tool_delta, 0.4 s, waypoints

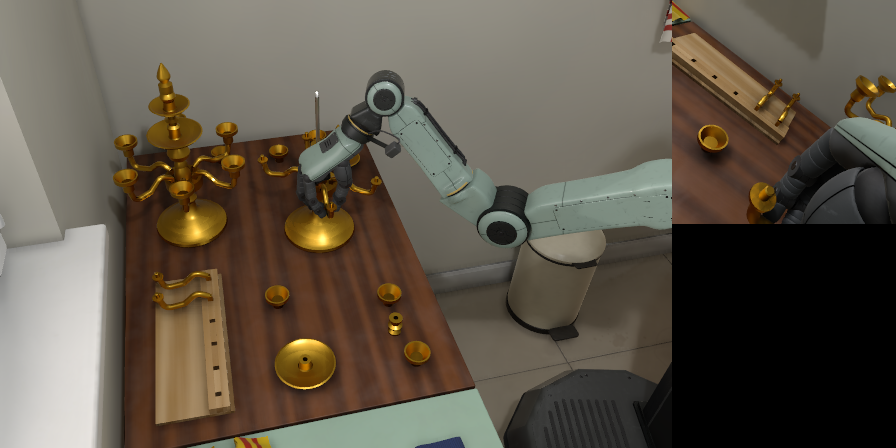R -16 863 993, 3 100 0, -97 3 -22, 9, tips 20 39 149, 31 68 150, 9 68 150, -13 52 67. Base. Camera 1009, 0 68 74, 100 0 0

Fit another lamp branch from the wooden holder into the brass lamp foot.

R500499496500500501507t500496500i500507500m500506500r500499501 B500500500
